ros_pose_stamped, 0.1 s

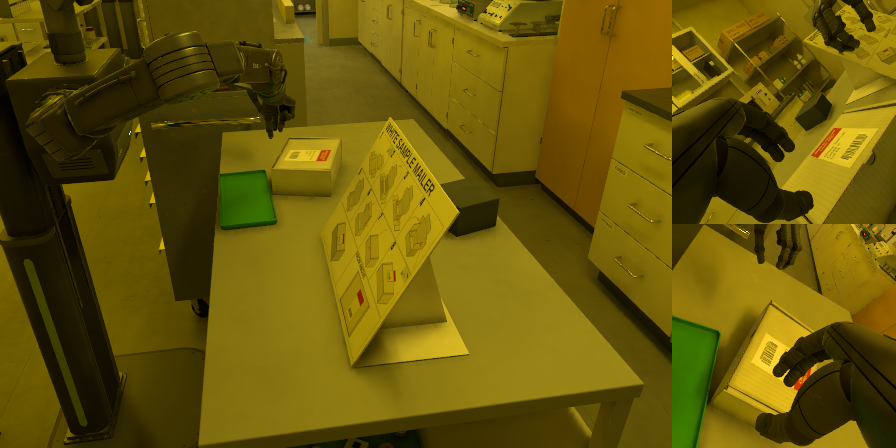R 462 3 187, -6 4 -100, 40 92 1, 33, tips 13 17 105, 19 63 105, 5 62 105, -8 34 55, -18 33 50. L 462 253 162, 37 -40 -84, -57 61 -55, 35, tips 13 -15 105, 20 -63 105, 6 -63 105, -8 -34 56, -18 -33 50. Base. Camera 414 -1241 621, 13 86 -49, 99 -16 -2
right_pose: {position: {x: 0.4623, y: 0.0031, z: 0.1875}, orientation: {x: -0.204, y: -0.978, z: -0.011, w: 0.033}}
right_gripper: {position: 0.0333}
right_thumb: {thumb_x: 0.0126, thumb_y: 0.0166, thumb_z: 0.1046}
right_index: {index_x: 0.0195, index_y: 0.0626, index_z: 0.1054}
right_middle: {middle_x: 0.0053, middle_y: 0.0623, middle_z: 0.1052}
right_ring: {ring_x: -0.0082, ring_y: 0.0343, ring_z: 0.0555}
right_little: {little_x: -0.0182, little_y: 0.0328, little_z: 0.0496}
left_pose: {position: {x: 0.4623, y: 0.2530, z: 0.1623}, orientation: {x: -0.350, y: 0.892, z: -0.266, w: 0.101}}
left_gripper: {position: 0.0354}
left_thumb: {thumb_x: 0.0126, thumb_y: -0.0152, thumb_z: 0.1046}
left_index: {index_x: 0.0197, index_y: -0.0634, index_z: 0.1049}
left_middle: {middle_x: 0.0056, middle_y: -0.0629, middle_z: 0.1049}
left_ring: {ring_x: -0.0084, ring_y: -0.0340, ring_z: 0.0558}
left_little: {little_x: -0.0182, little_y: -0.0327, little_z: 0.0499}
base: {forward: 0.0000, left: 0.0000, turn_left: 0.000}

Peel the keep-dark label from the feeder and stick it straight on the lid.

finished: true
